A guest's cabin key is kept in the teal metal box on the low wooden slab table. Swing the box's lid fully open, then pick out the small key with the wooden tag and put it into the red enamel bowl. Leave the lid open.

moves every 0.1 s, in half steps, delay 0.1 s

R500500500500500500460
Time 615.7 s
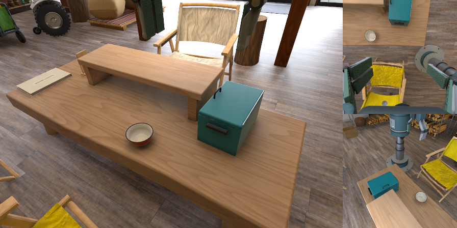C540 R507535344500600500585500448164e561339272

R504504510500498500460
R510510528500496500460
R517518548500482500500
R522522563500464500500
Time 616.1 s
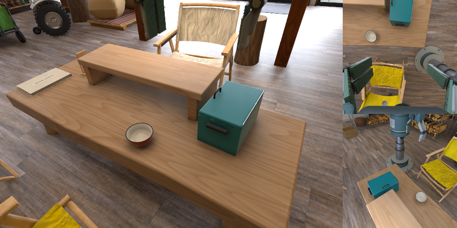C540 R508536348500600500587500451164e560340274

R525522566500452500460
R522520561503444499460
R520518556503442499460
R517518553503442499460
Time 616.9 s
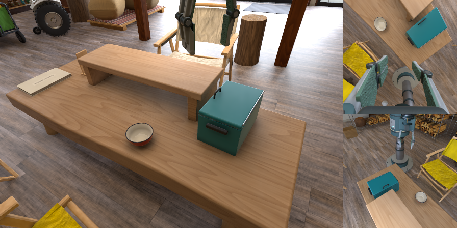C540 R518545374499600499594501533073e560349293

R517518553503442499476
R519518553503442499500
R519518553503442499500
R519518553503442499500
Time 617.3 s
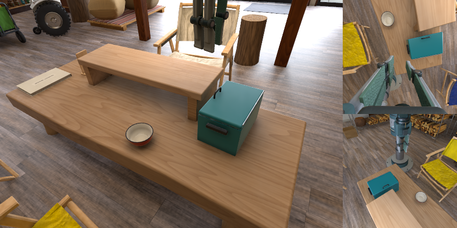C540 R522550386500600499570501571040e561354301

R520518551502442501500
R517518553502444501500
R519518553503442499500
R518518551503442499500
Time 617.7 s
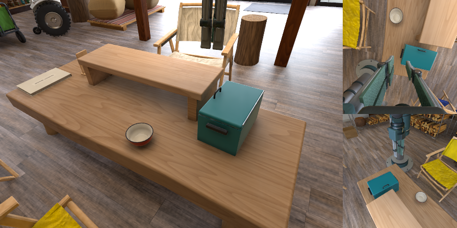C540 R526554397499600499533501595040e562360309

R519520553503442499500
R519518553503442499500
R517518553502442501500
R518518551502442501500
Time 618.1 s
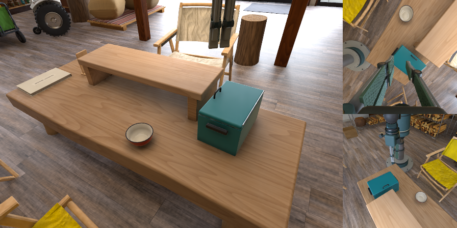C540 R530558409500600499488501599040e564366317

R519520553503442499500
R519518553503442499500
R519518553502442501500
R520520556502444501500
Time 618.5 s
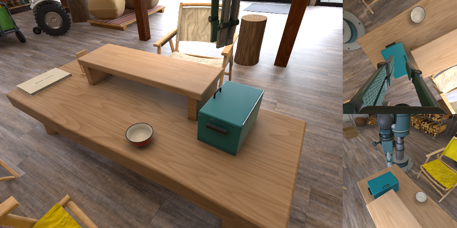C540 R535562421500600499445501584040e565372324

R521520559503450499500
R521522560503460499500
R519518553502474501500
R514514540502488501500
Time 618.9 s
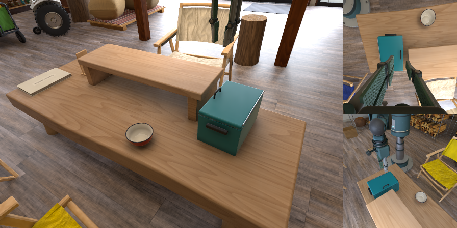C540 R539567434500600499420501560040e568380332

R507506520
R501502507
hold
R500500500503500499500
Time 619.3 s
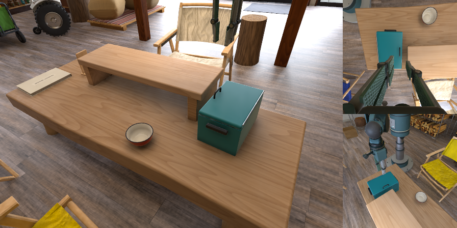C540 R541568438500600499418500557040e569383335

hold
hold
R500504500
R500516500e500516500
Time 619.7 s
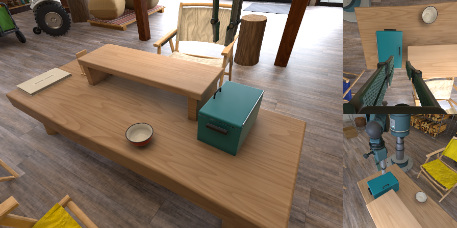C540 R541568438500600500418500557040e569383334

R500530500e501530498
R500542500e500542500
R500550500e500548504
R500550500e500548504
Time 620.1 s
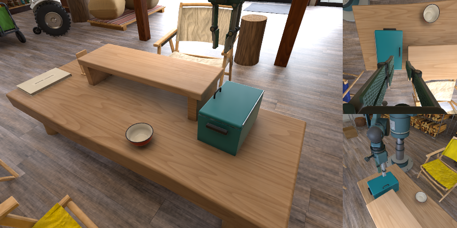C540 R541576438500600500418500557040e568389335

R500546500e499544502
R500540500e500540500
R500538500e500538500
R500538500e501540498
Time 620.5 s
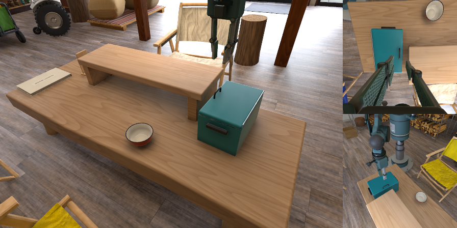C540 R541586438500600500418500557040e568399335

R500540500e500540500
R500540500e500540500
R500538500e501538498
R500532500e501534498
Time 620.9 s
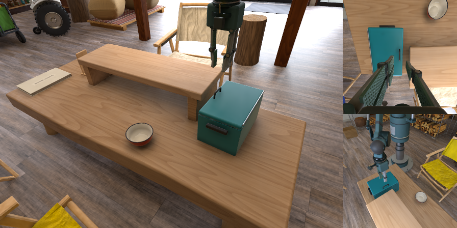C540 R541594438500600500418500557040e568408335

R500518500e503524493
hold
hold
hold
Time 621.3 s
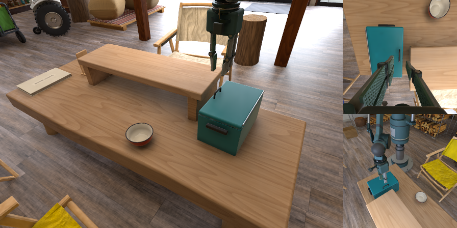C540 R541598438500600500418500557040e569413334

hold
hold
R501520498
R502542494
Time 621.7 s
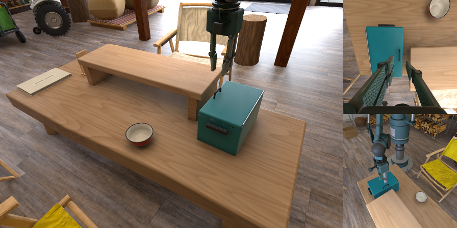C540 R541598438500600500418500557040e569413334

R502566494499498502500
R501578492
R502578494
R502564496
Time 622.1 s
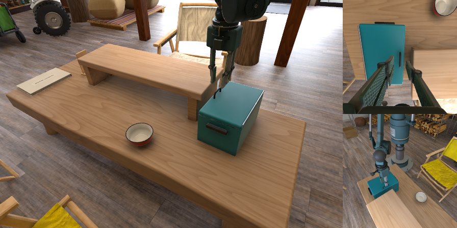C540 R541613436499600500417499556040e567421340

R501546498
R500530500
R500514500
hold
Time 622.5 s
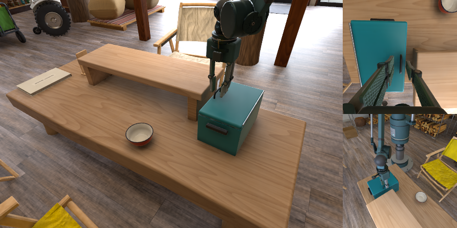C540 R541622436499600500417500556040e566429345

hold
R500500500500500500460
hold
hold
hold
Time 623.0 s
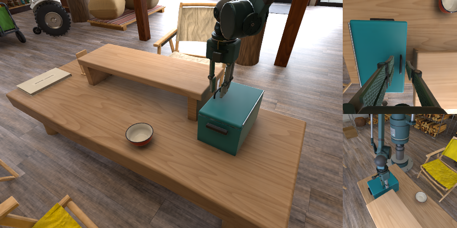C540 R541623436499600500417500556034e566429345

hold
hold
hold
hold
R503488497502500501500
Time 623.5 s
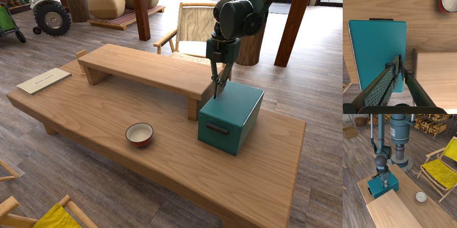C540 R541623436499600500417500556007e566429345

R506472496505500504500
R511454494506500507500
R517442490505500509500
R526430485507500509500
